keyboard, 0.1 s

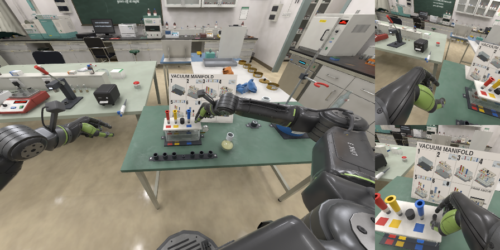R 49 412 507, -50 87 6, 12 0 99, 11, tips 15 28 124, 15 66 126, 7 42 72, -10 41 64, -22 40 58. L -308 345 351, 59 71 39, 55 0 -84, 20, tips 15 -22 125, 15 -72 126, 6 -44 74, -10 -40 66, -21 -39 60. Base. Head -19 42. Camera 548, 0 67 74, 100 0 0

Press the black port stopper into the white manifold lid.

R> r5 x1 middle 0 1 1 ring 0 0 1 little 0 0 1 L> x1
